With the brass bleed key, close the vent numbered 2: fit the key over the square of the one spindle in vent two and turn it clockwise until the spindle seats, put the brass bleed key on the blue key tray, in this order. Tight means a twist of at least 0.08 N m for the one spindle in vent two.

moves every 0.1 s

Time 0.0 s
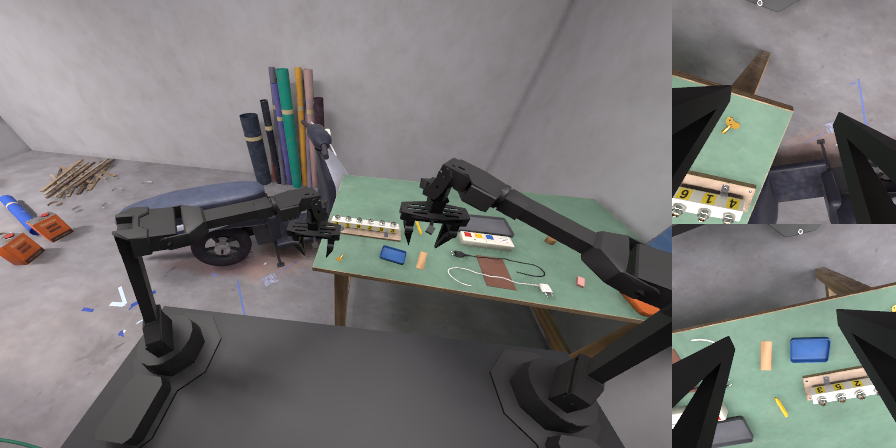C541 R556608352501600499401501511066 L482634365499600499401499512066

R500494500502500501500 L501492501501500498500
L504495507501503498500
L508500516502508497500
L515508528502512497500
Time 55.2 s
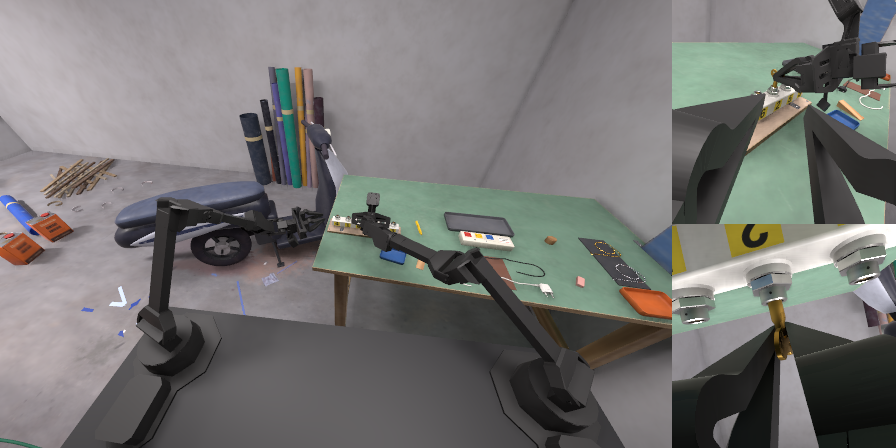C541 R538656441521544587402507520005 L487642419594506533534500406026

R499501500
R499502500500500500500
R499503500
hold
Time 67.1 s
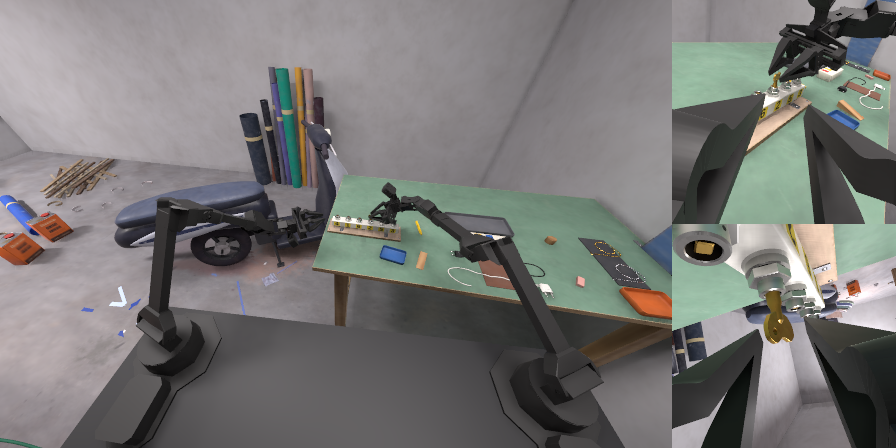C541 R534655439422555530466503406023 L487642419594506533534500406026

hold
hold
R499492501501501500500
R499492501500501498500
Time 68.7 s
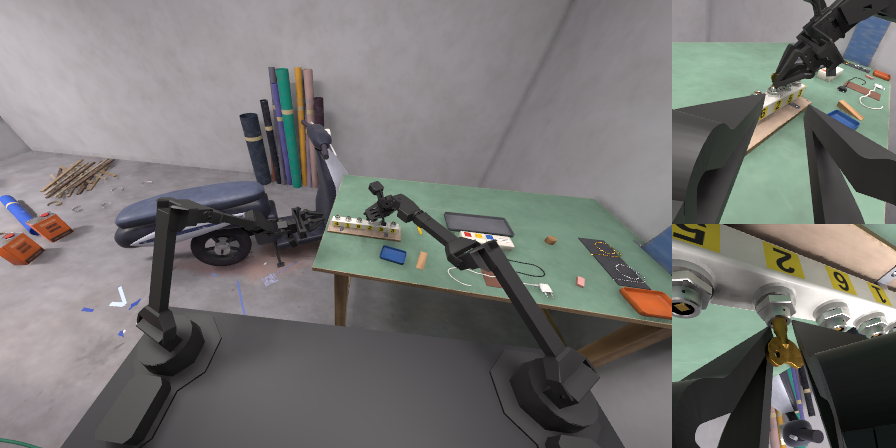C541 R536660440473582551413502451012 L487642419594506533534500406026

R500476504508528500500
R499478504510527501500
R499479504512527501500
R499479504515526501500
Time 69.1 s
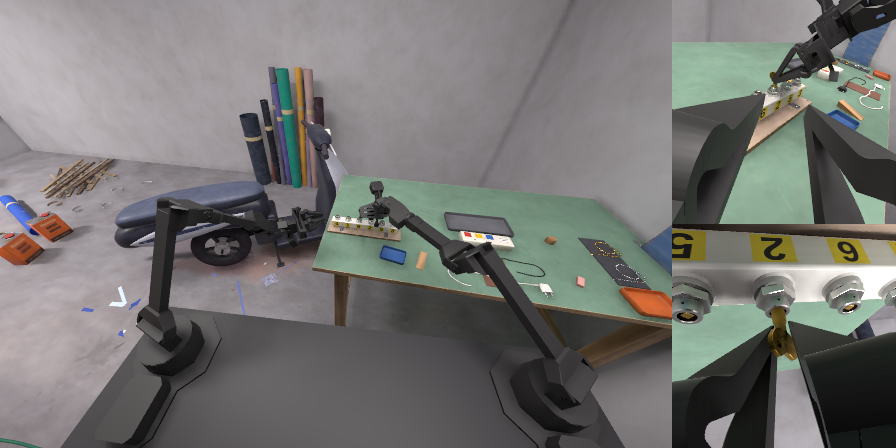C541 R537658441491577563402503482008 L487642419594506533534500406026

R500481502517525501500
R501485502520522499500
R500486502522519498500
R500482502524515496500
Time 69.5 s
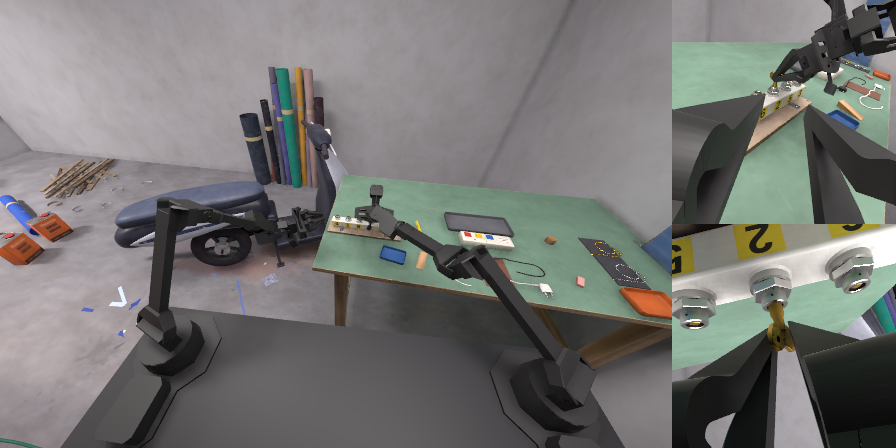C541 R538656441510563577401503511008 L487642419594506533534500406026

R499483502524511495500
R499487502520507495500
R499489502516503496500
R499490501510501497500
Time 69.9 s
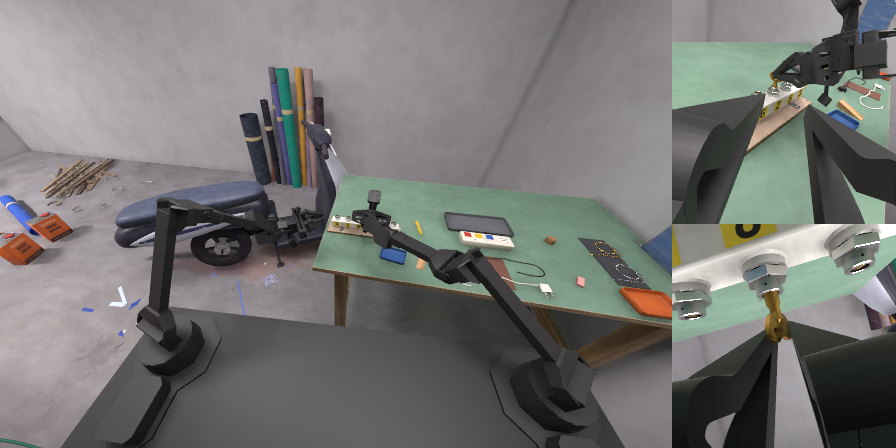C541 R538655441520546586402504520008 L487642419594506533534500406026

hold
hold
R498490501502499500497
R498490501502500500500
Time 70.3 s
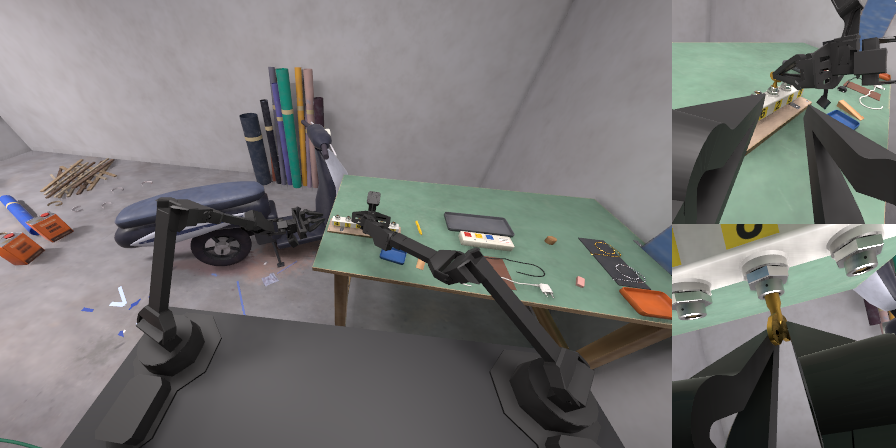C541 R538655441521544587402505520002 L487642419594506533534500406026

hold
R498490501502500500497
R498490501502499501513
hold
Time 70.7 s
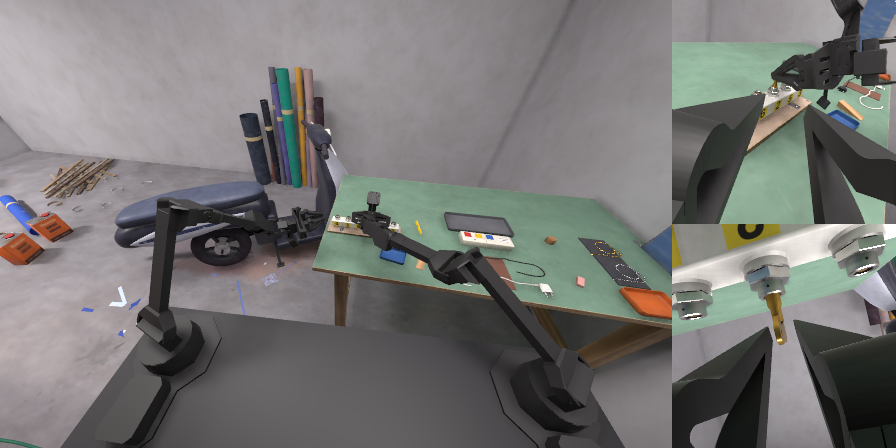C541 R538655441521544587402505520015 L487642419594506533534500406026

hold
hold
R499487502502500501514
R500486503497499502500
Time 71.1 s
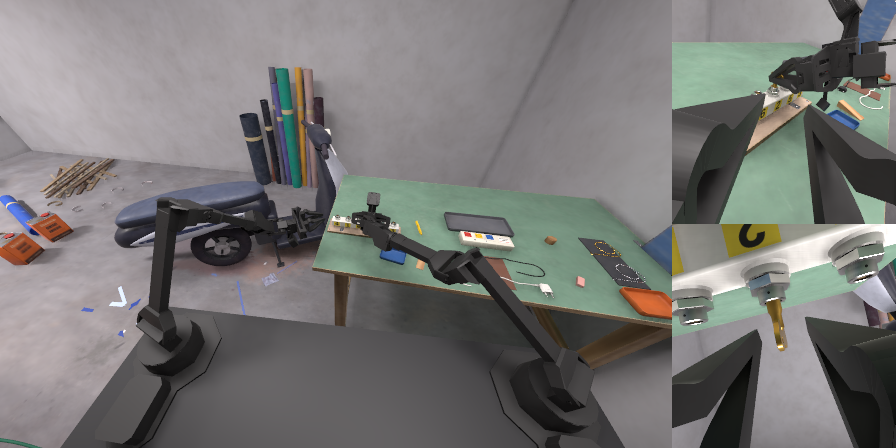C541 R538656441520545587402506520029 L487642419594506533534500406026

R501485503491497503514
R501485504483492505500
R501485504478487506500
R499482504477480506500
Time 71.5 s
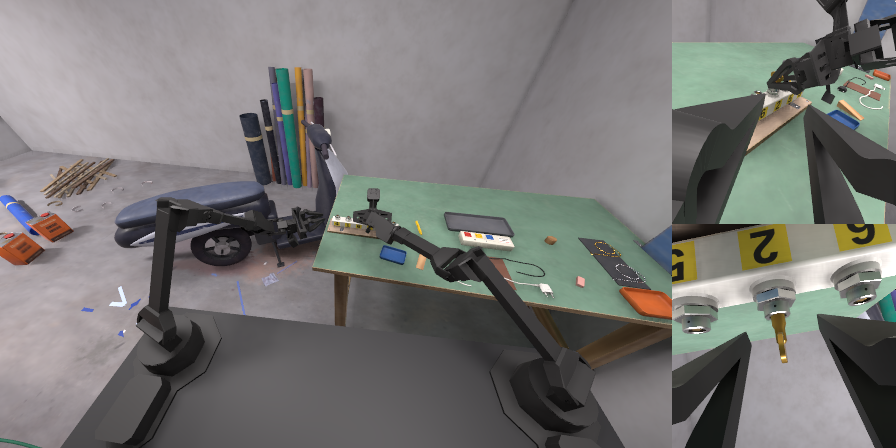C541 R538658440514560578401510510043 L487642419594506533534500406026

R497478503479474506500
R495476502483469506500
R493471502488465506500
R492467502494463506500
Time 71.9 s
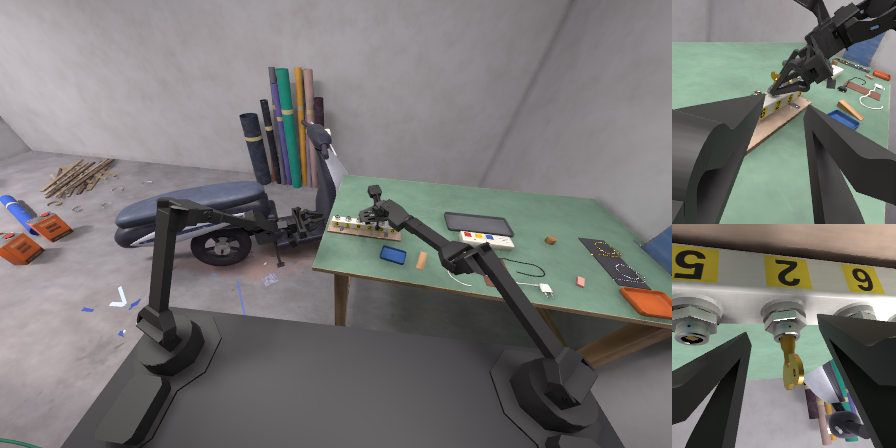C541 R538663440488581557406508468043 L487642419594506533534500406026

R491463502499462506500
R491463502503462508500
R492464502506462510500
R493464502509463513500
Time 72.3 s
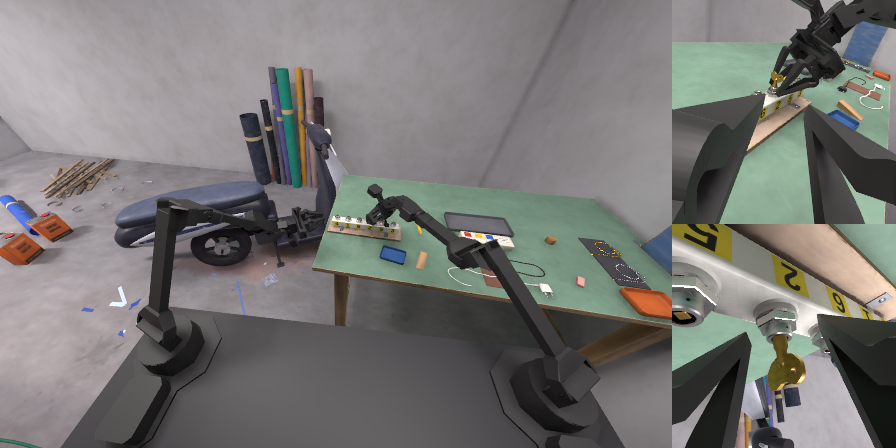C541 R536662439465582545426504433043 L487642419594506533534500406026

R495466502511465516500
R495466502513469520500
R495467502513473523500
R496469502512481523500
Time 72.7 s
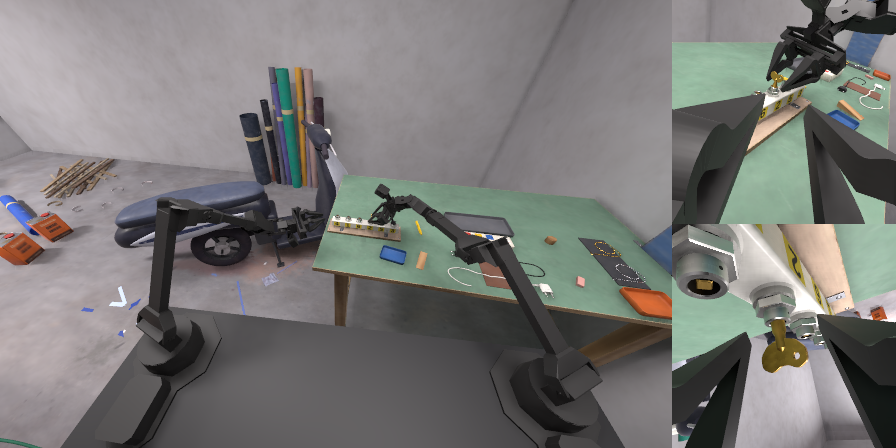C541 R535660439437570533457504410043 L487642419594506533534500406026

R497474501509488520500
R497482501505494514500
R496482501503498509500
hold
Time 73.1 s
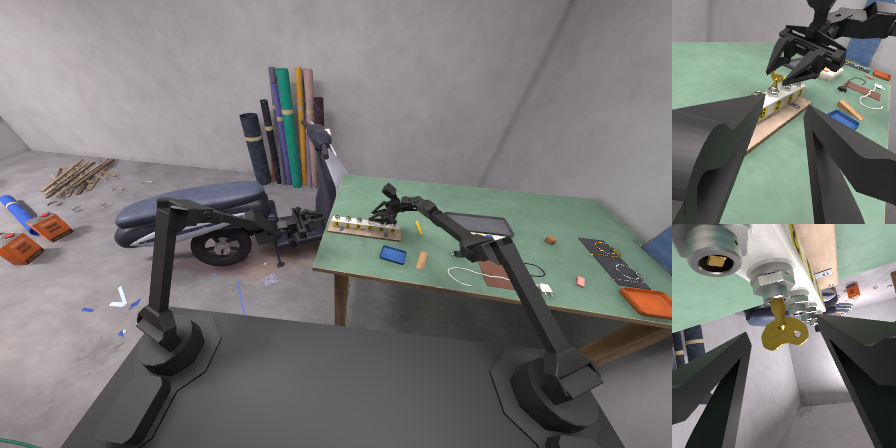C541 R535656439422556530466503406043 L487642419594506533534500406026

hold
R499487502502500502478
R499487502
hold
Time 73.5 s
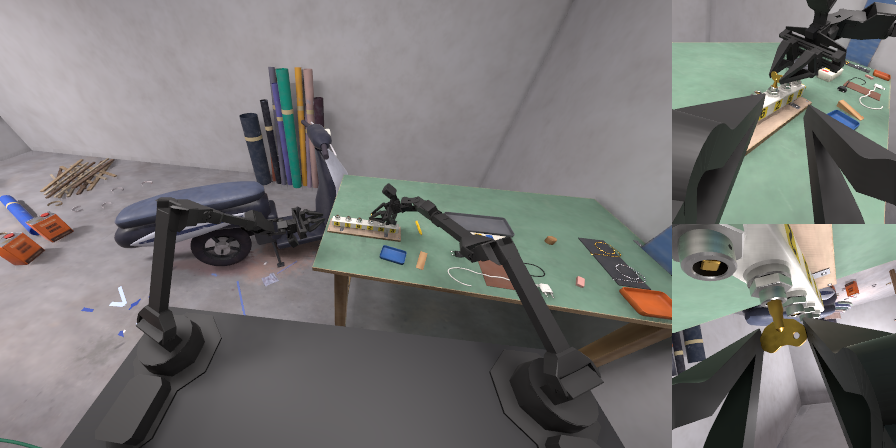C541 R534657439422555530466503406026 L487642419594506533534500406026

hold
R499487502502500501500
R498487501501501499493
R497488500500502495504
R498490500499504491500
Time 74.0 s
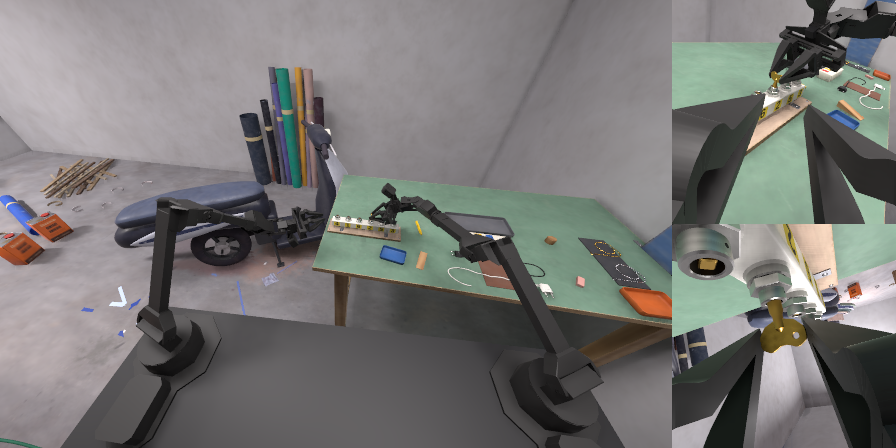C541 R534657439423557530465502406026 L487642419594506533534500406026

R498491500498506487500
R500492500497510485500
R500492500496514483500
R500491501496518484500
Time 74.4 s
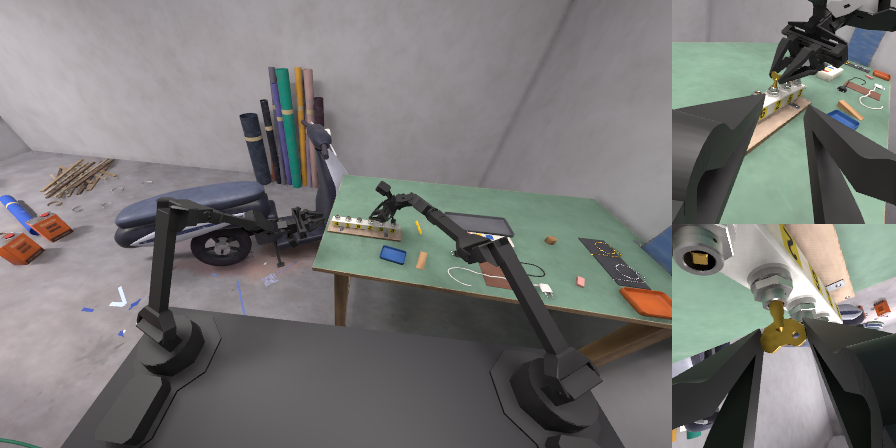C541 R535657439438571535452501412026 L487642419594506533534500406026

R500491501497520486500
R500490501498521488500
R500490501498522491500
R500489501499523493500
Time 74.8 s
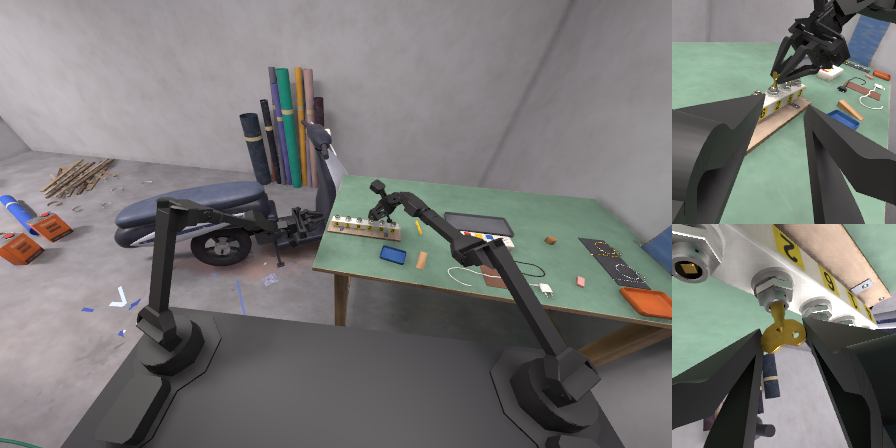C541 R536657440457579544431503427026 L487642419594506533534500406026

R500490501500524495500
R500490501501524496500
R501491500502524497500
R501492500503524498500
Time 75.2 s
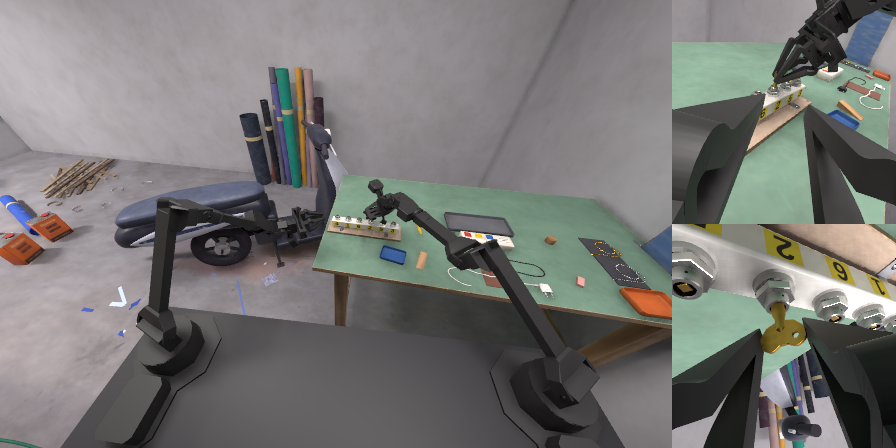C541 R536657440474581553413505450026 L487642419594506533534500406026

R501493500504524499500
R501493500505524500500
R500494500507523500500
R500493500509523501500
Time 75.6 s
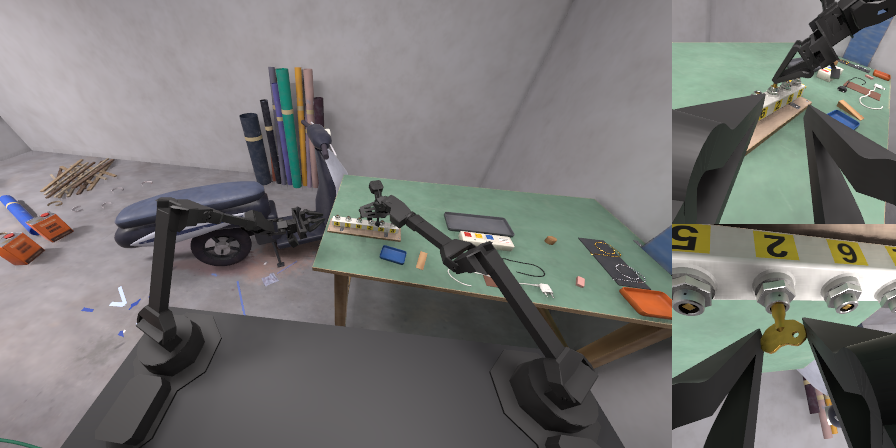C541 R537657440490578561403505477026 L487642419594506533534500406026

R500493501511522500500
R500494501514521500500
R500493501516519500500
R500493501518517499500
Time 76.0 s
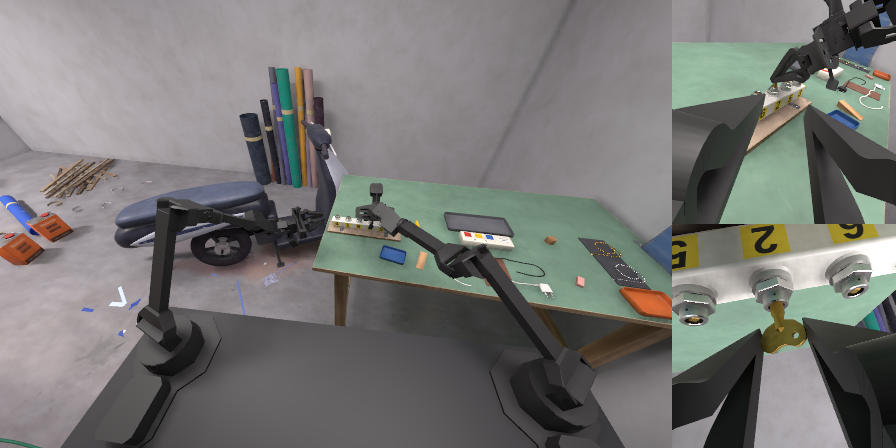C541 R538657441506568573400505504026 L487642419594506533534500406026

R500493500519515498500
R500492501520512497500
R500492501519508497500
R499492501516505497500
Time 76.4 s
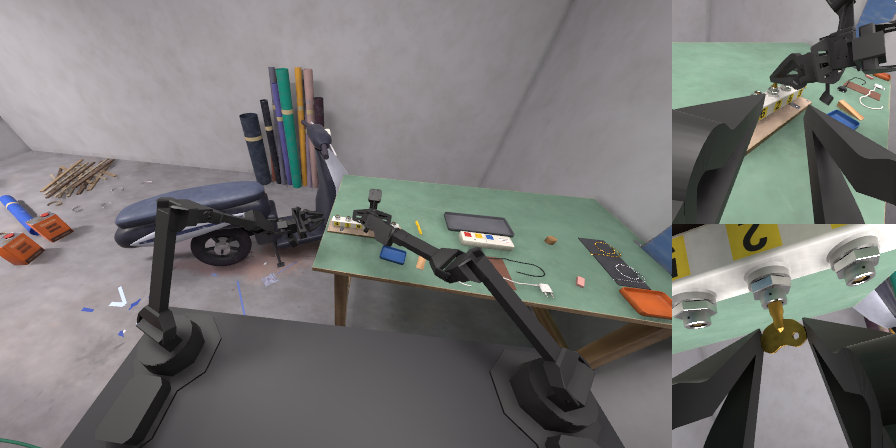C541 R538656441518552583402503519026 L487642419594506533534500406026

R499493501512502497500
R499493501508501497500
hold
hold
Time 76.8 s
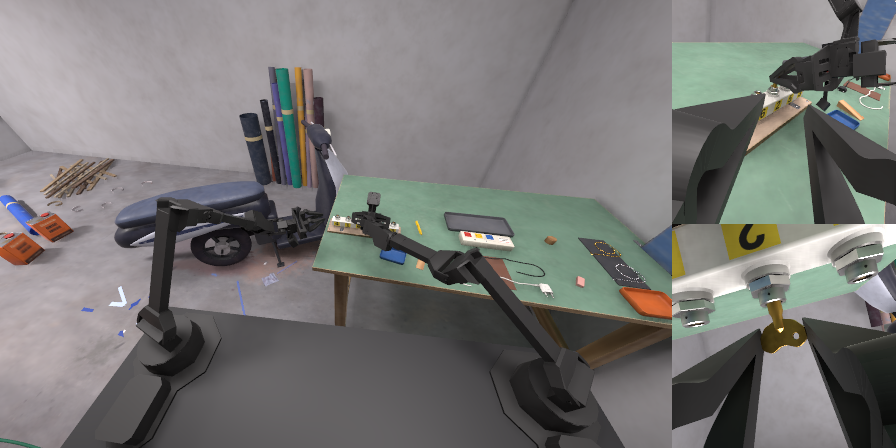C541 R538656441521545587402505521026 L487642419594506533534500406026

R499494501502500500510
hold
hold
hold
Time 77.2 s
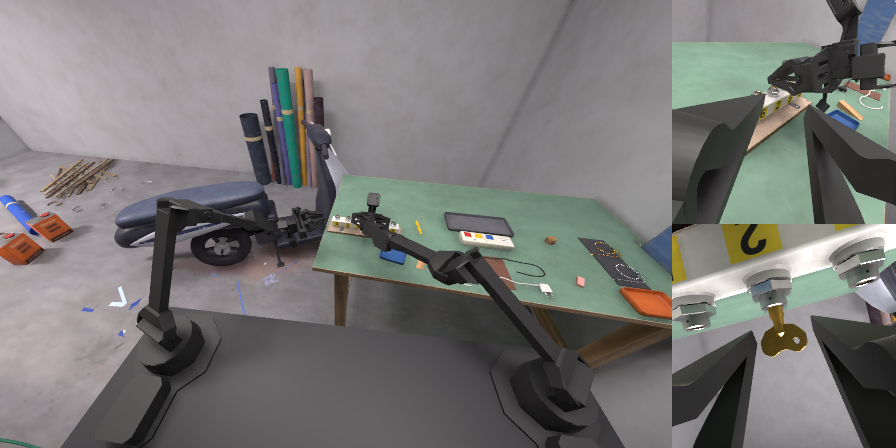C541 R538656441521545587402505521036 L487642419594506533534500406026

R499491501501499501508
R500488501496498501500
R500485502490496503500
R500482503483492504500
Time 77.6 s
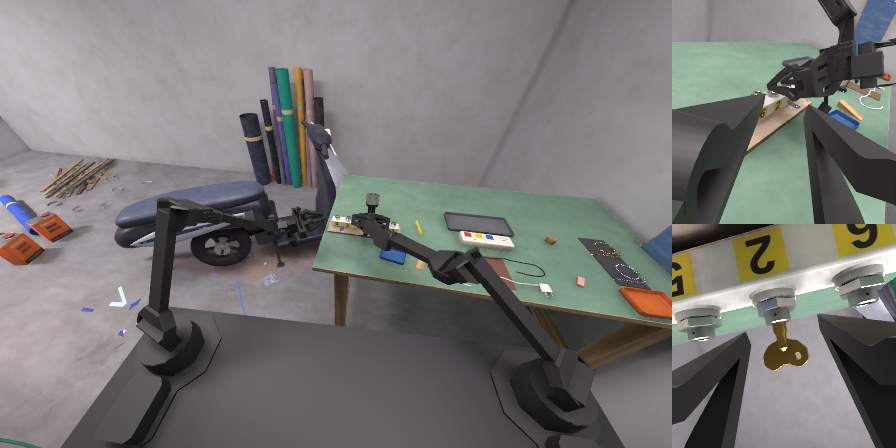C541 R537659440519553583402509517044 L487642419594506533534500406026

R500478505479487507500
R499477505478480507500
R498476504479474507500
R496471503484469506500
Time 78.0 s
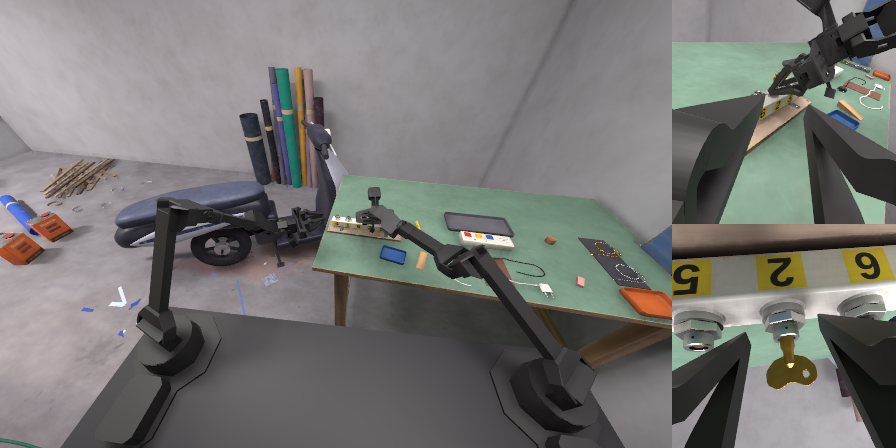C541 R538662440504573568401510495044 L487642419594506533534500406026

R494466503489465506500
R491464503495463506500
R490462503499462507500
R491462503503462508500
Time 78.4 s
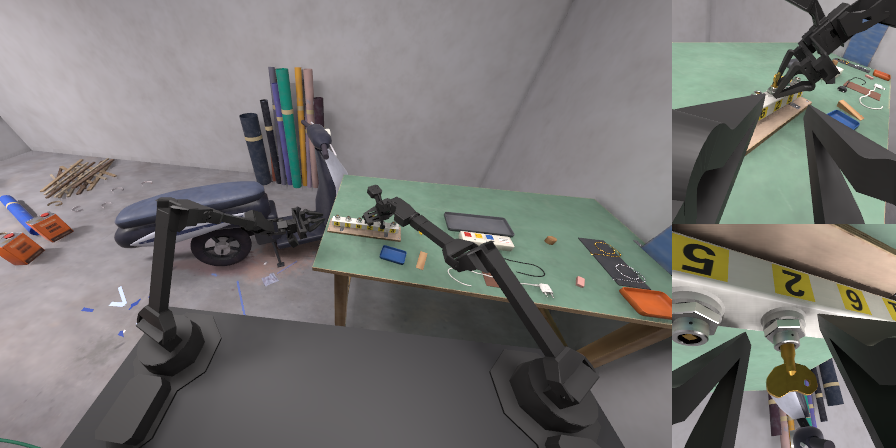C541 R537663439475583550415506448044 L487642419594506533534500406026

R492463503507462510484
R493465503510463513500
R494466503512465516500
R492466502513469521500
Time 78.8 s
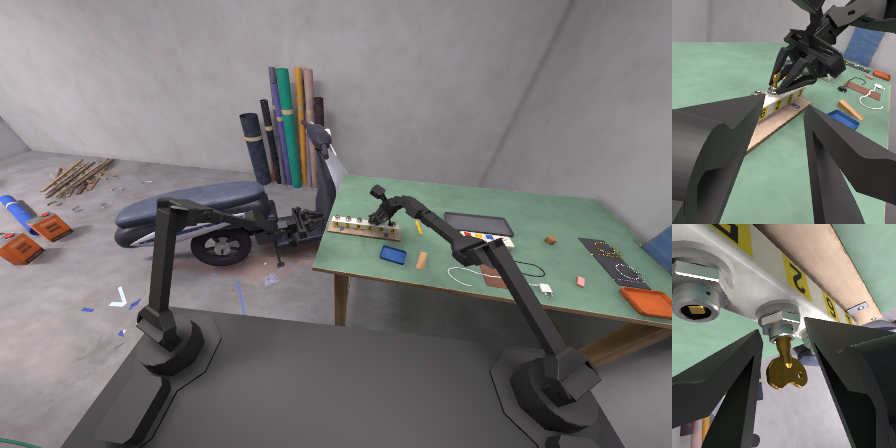C541 R536662439447576537446504416028 L487642419594506533534500406026

R492466501513474524500
R494470502511481523500
R496473503509489520500
R497481501505494514500
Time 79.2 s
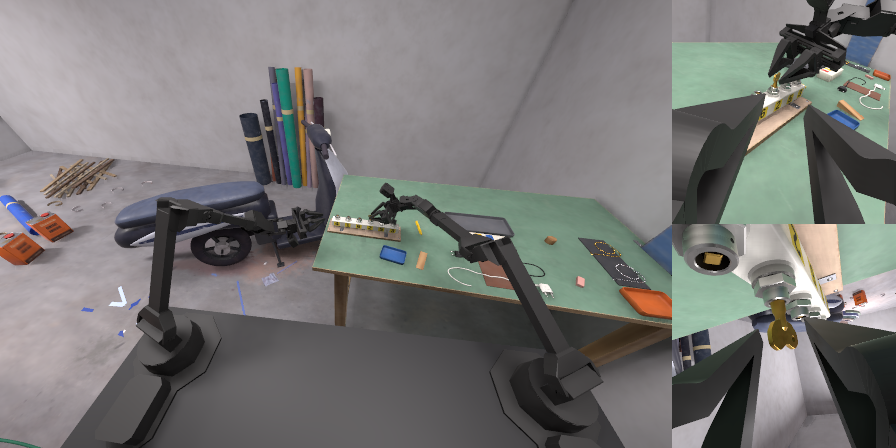C541 R535657439425558531465504407028 L487642419594506533534500406026

hold
hold
R498490501
hold
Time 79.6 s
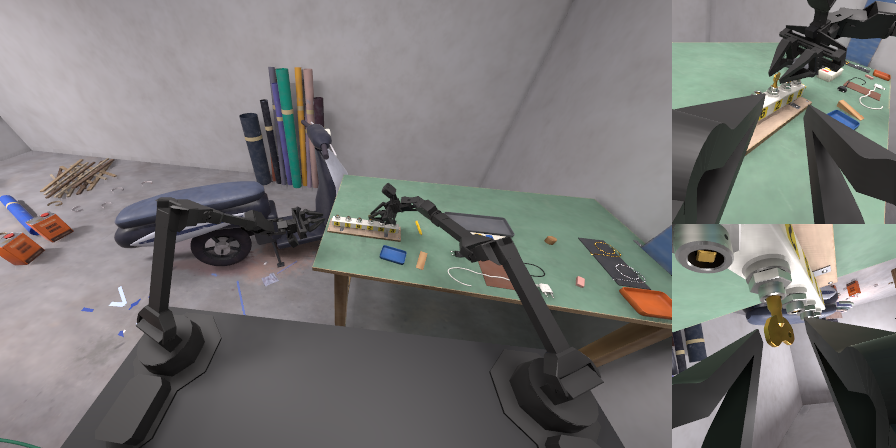C541 R534656439422555530466503406028 L487642419594506533534500406026

hold
R499490501502500502482
hold
hold
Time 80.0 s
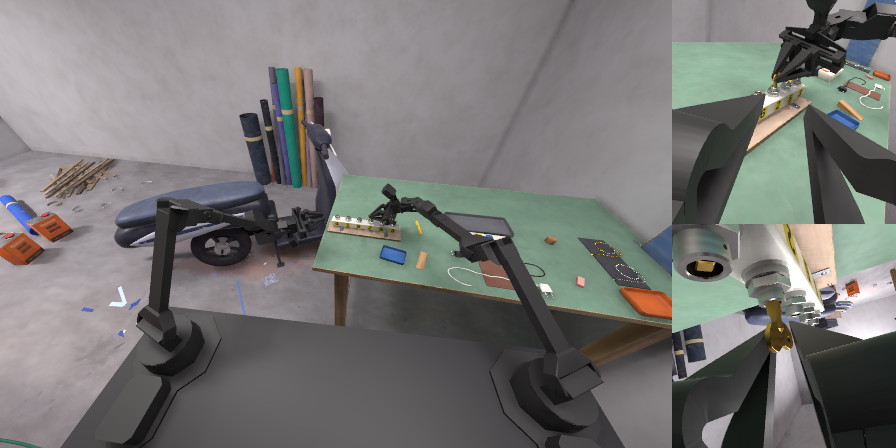C541 R534657439422555530466503406010 L487642419594506533534500406026

hold
R499487502501501501500
R498487502501502498500
R497486501499504494500
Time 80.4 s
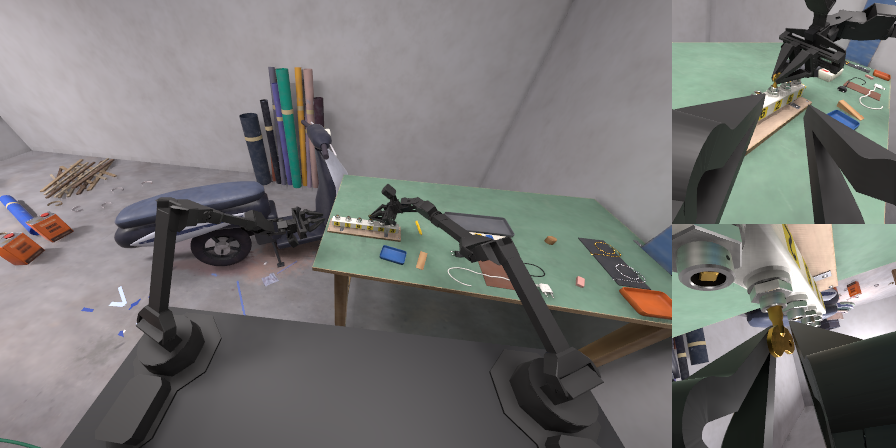C541 R534657439423556530465502406010 L487642419594506533534500406026

R497484502498507490500
R496481502498510487500
R497480503497515486500
R498479503497519485500
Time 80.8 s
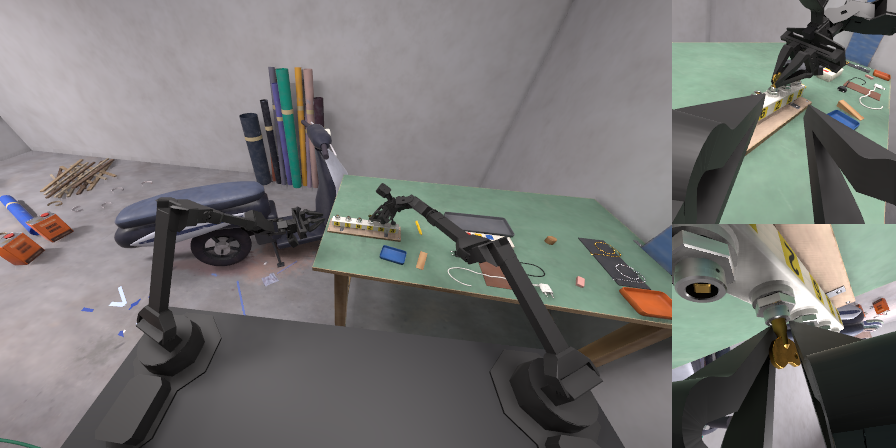C541 R535660439437570534452499412010 L487642419594506533534500406026

R498476504498522487500
R499476504498524489500
R500476504499526492497
R500475504501527494500
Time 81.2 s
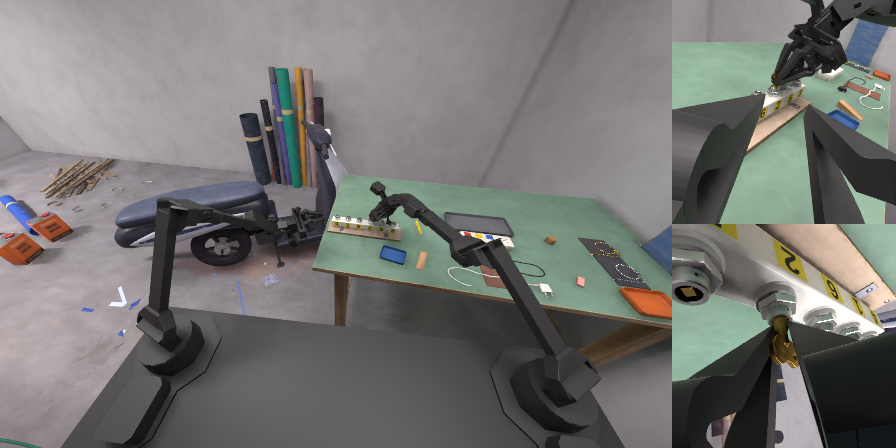C541 R536660440458580543428500430008 L487642419594506533534500406026

R498475504503528497500
R499475504504528498500
R499475504506528499500
R500476503507528500500
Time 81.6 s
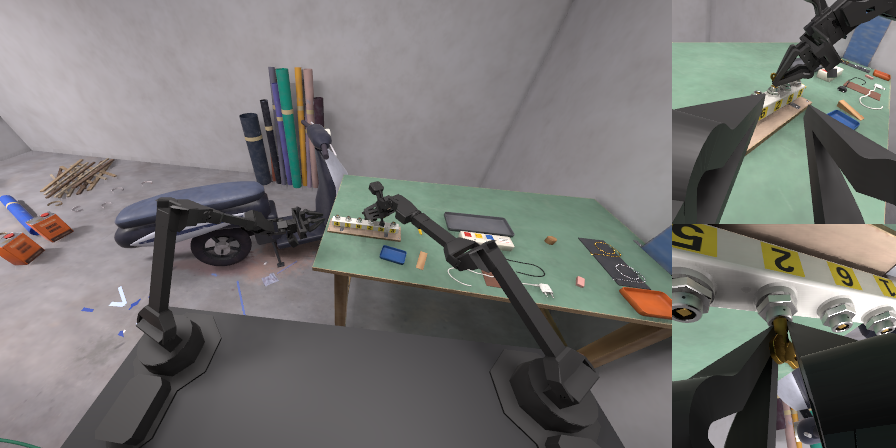C541 R537660440478581554409502458007 L487642419594506533534500406026

R499476504510527501505
R499477504512527501500
R499478504515526501500
R500481503517525500497
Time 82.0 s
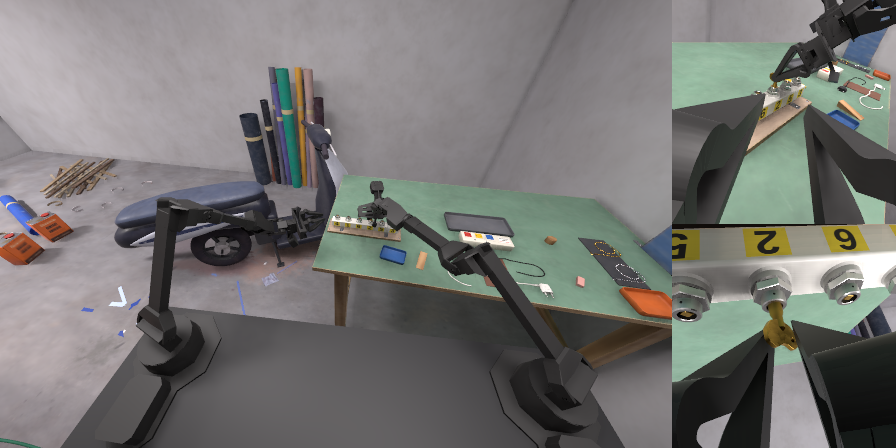C541 R537657441494576565401503486012 L487642419594506533534500406026

R501485502520522499500
R501487502522519497500
R500488502523515496500
R499486502523511495500
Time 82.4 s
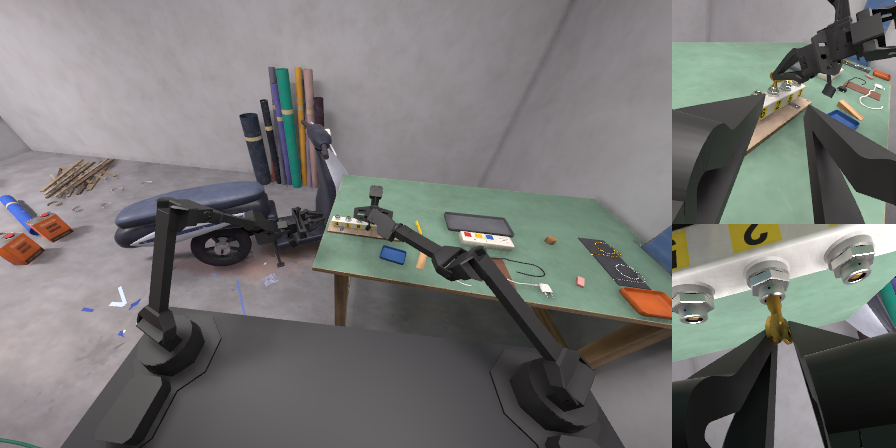C541 R538656441512561578401504513009 L487642419594506533534500406026

R499488501520507495500
R498489501516503496500
R498490501511501497500
hold
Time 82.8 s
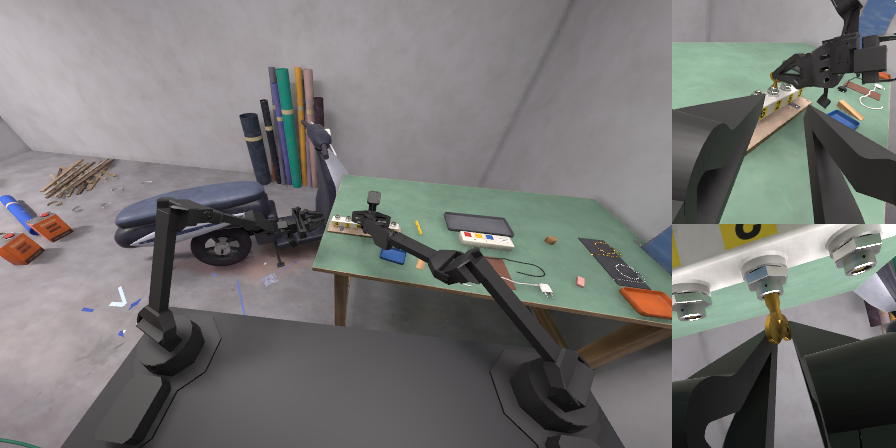C541 R538655441520545587402504521009 L487642419594506533534500406026

hold
hold
R498492501502499500497
hold
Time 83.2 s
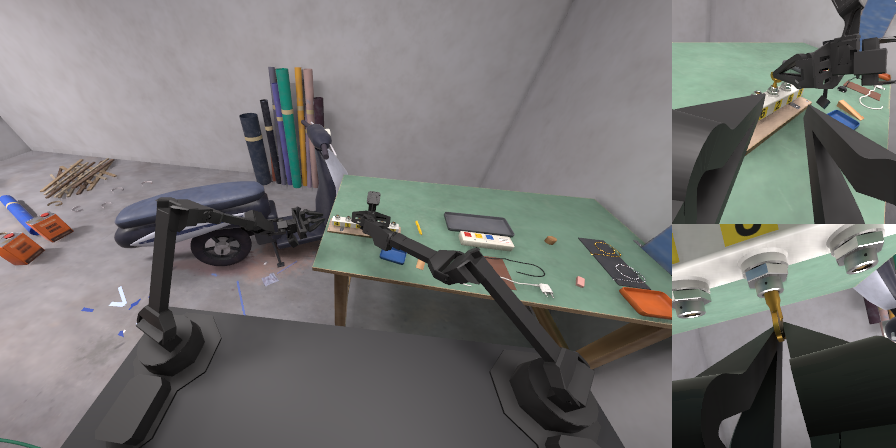C541 R538654441521544588402505520003 L487642419594506533534500406026

R498492500501499500497
R498492500501500501500
R498492500501500501514
hold
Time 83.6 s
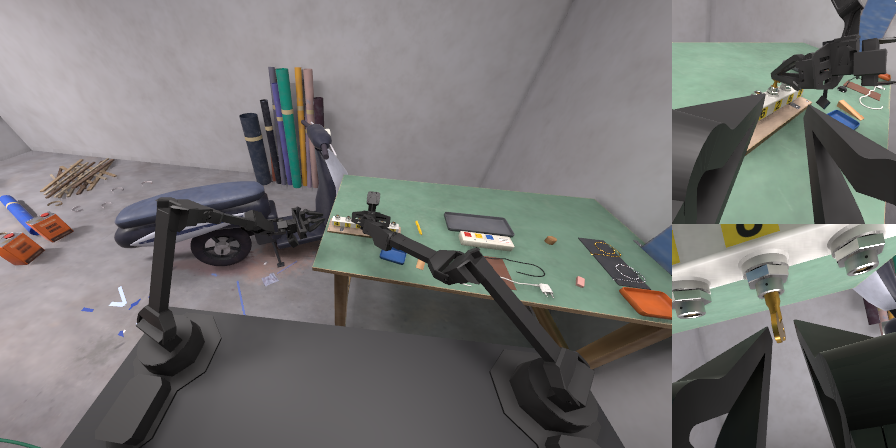C541 R538654441521544587402506520016 L487642419594506533534500406026

hold
hold
R499490501499499502514
R500489503494498503500
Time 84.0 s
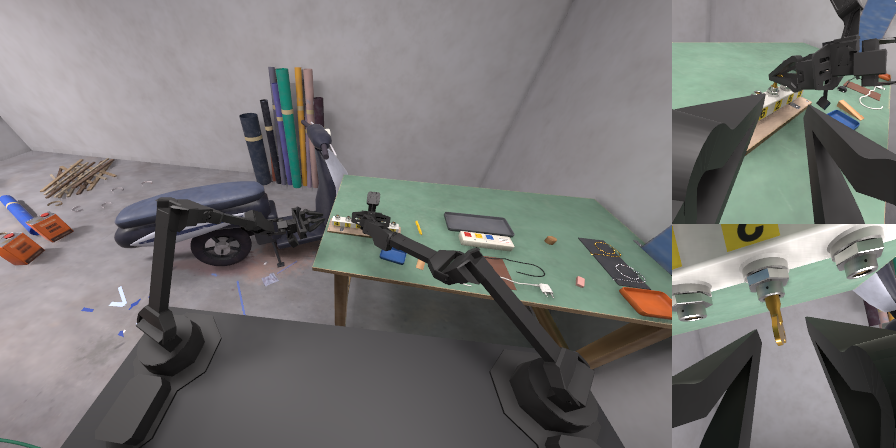C541 R538655441520545587402506520030 L487642419594506533534500406026

R500488504487494504514
R501485505481490506500
R500485504477484506500
R498482504477477506500
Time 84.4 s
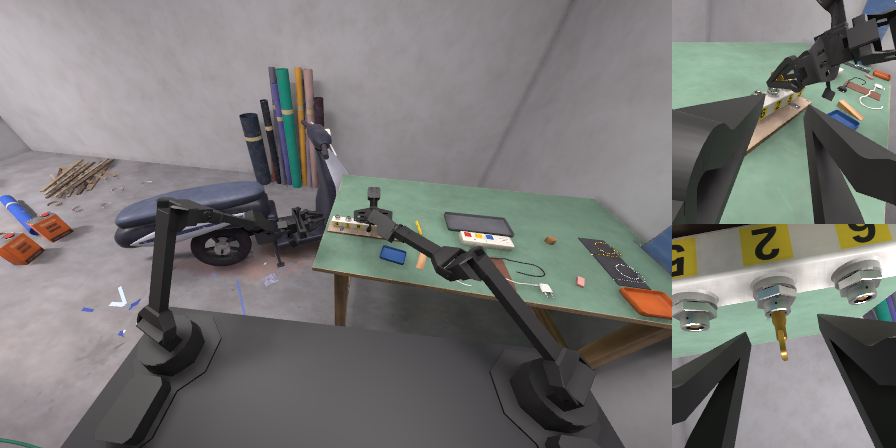C541 R538658441509566575401510504044 L487642419594506533534500406026

R496480502480471506500
R493477501485467505500
R493475501491464505500
R491468501496462506500
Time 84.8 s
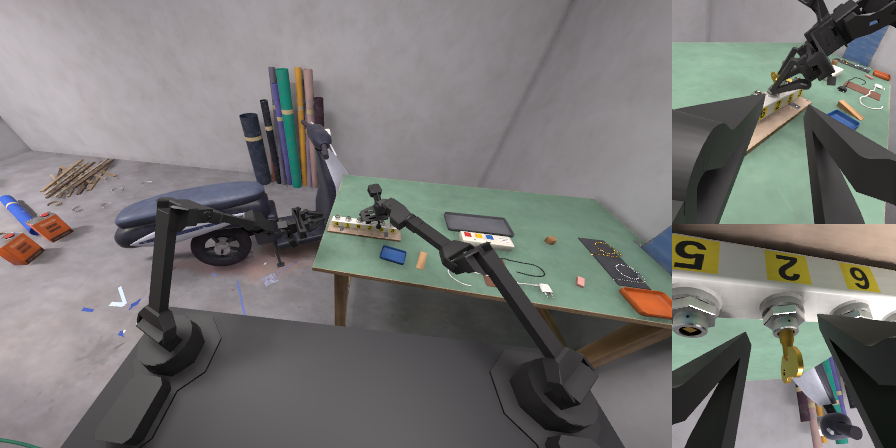C541 R537662440484581556407508463044 L487642419594506533534500406026

R491467502500462507500
R493467502504462508500
R494467502507463511500
R494470501510463513500
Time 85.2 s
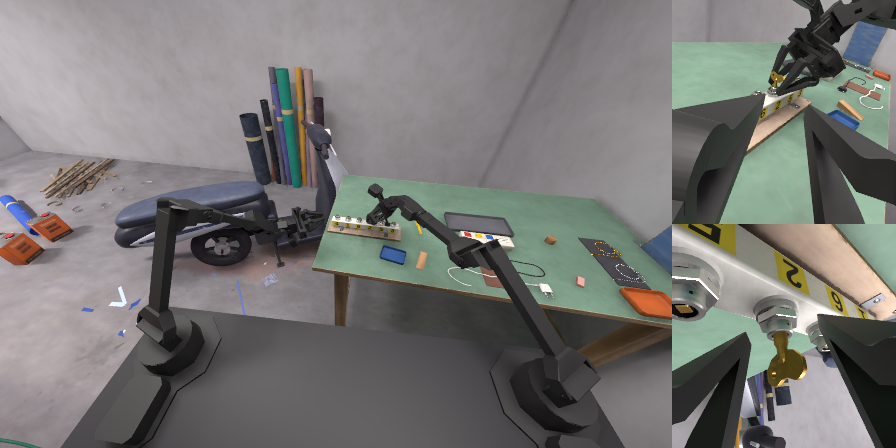C541 R536662439458580542433504426044 L487642419594506533534500406026

R494468501512466518500
R495468500513470522500
R496470501512477523500
R497472502510485522500
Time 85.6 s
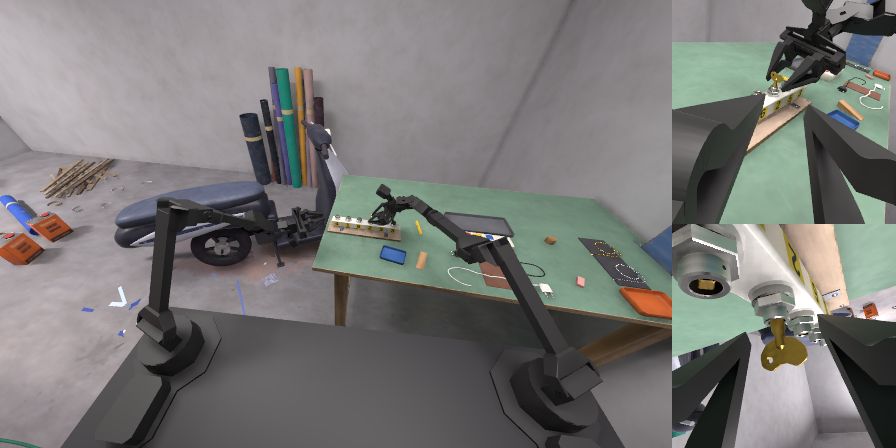C541 R535660439433567532460504408044 L487642419594506533534500406026

R497475502507492517500
hold
R496485500502499506500
hold
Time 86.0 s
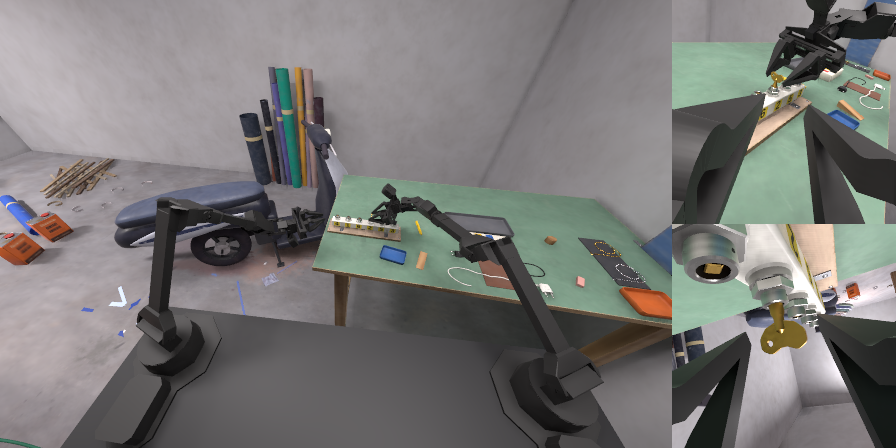C541 R535657439423556530466503406044 L487642419594506533534500406026

R498486501
R498485502502500502478
hold
hold
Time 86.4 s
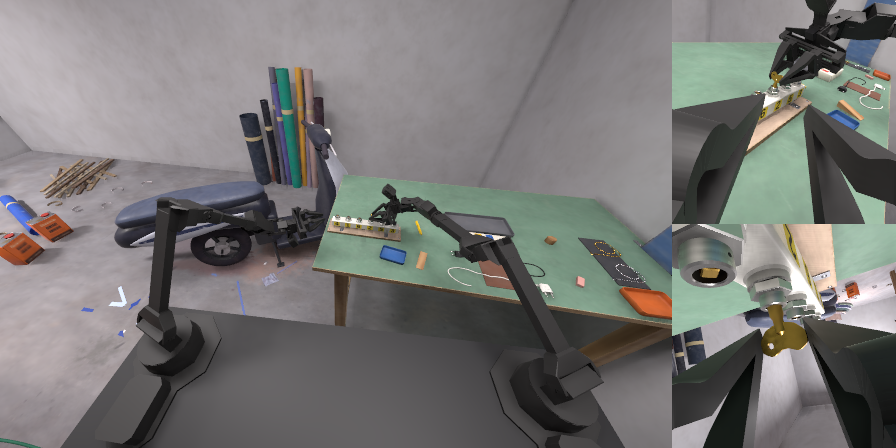C541 R534657439422556529466503406026 L487642419594506533534500406026

R499485502
R498486501502501500500
R497486501501501497493
R497487500500503493504
R498489500499505489500
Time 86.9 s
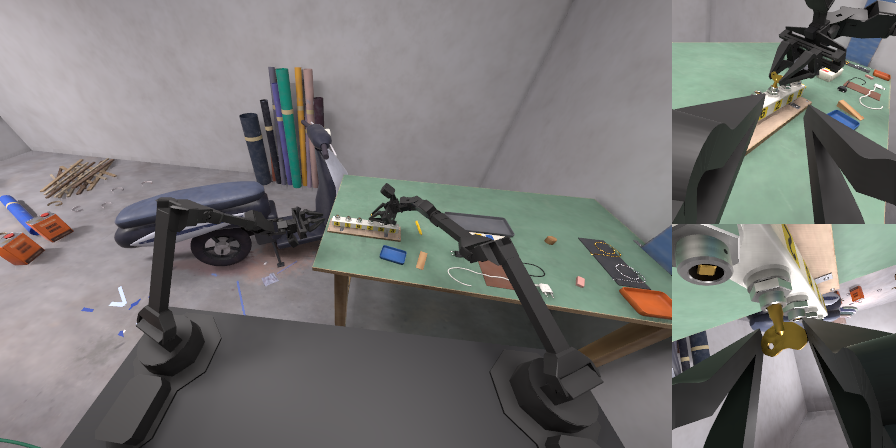C541 R534657439425558530464502407026 L487642419594506533534500406026

R499490501498509486500
R500490501497513484500
R500490501496516484500
R501490501497519485500
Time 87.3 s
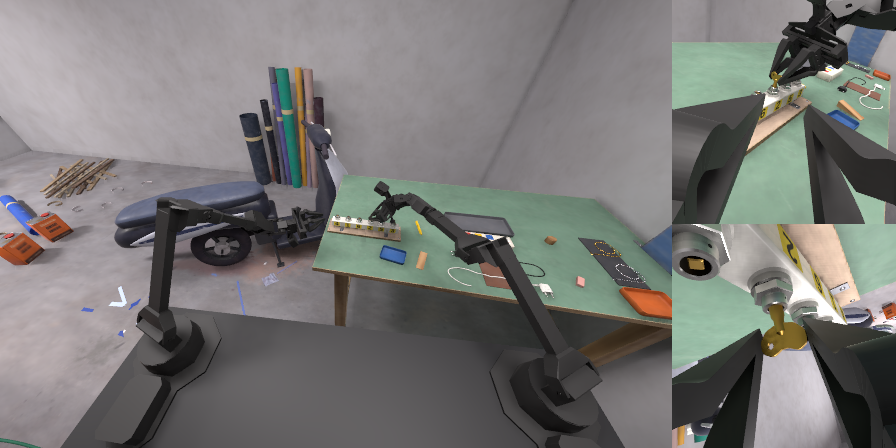C541 R535658439439571535451501413026 L487642419594506533534500406026

R501489501497521487500
R500489501498522490500
R500488501499523492500
R500489501500524494500
